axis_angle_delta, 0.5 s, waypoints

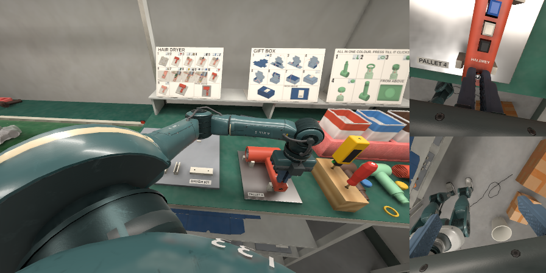R 281 -308 374, 0 0 -100, 0 -100 0, 110. L 488 83 91, 2 -3 -100, 67 -75 3, 8. Base. Head 47 39. Camera 88 62 520, 53 57 -63, 73 -68 0

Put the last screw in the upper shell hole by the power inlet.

right position: 0.0 0.0 0.0
left position: -0.1 0.0 -0.2; gripper: 2.3
base: 0.0 0.0 0.0
